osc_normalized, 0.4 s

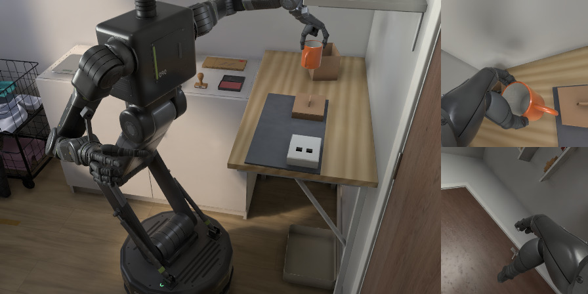R 320 -431 334, 94 32 10, 26 -89 38, 96, tips 15 -12 123, 21 106 124, 4 106 125, -13 107 122, -28 104 102. L 292 617 226, 2 -2 -100, -67 -74 0, 72, tips 15 -3 124, 24 -89 125, 6 -89 125, -10 -42 56, -21 -41 51. Base. Camera 925 -927 928, -47 65 -60, 82 57 -1

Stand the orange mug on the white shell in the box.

[0.000, 0.000, 0.000, 0.000, 0.000, 0.000, -1.00, 0.000, 0.000, 0.000, 0.000, 0.000, 0.000, 0.000, 0.000, 0.000, 0.000, 0.000, 0.000, 0.000, 0.000, 0.000, -0.108, 0.589, 0.013, -0.006, -0.003, 0.388, -0.18, 0.000, 0.000, 0.000, 0.000, 0.000, 0.000, 0.000, 0.000, 0.000, 0.000, 0.000, 0.000, 0.000, 0.000, 0.000, 0.000, 0.000, 0.000]
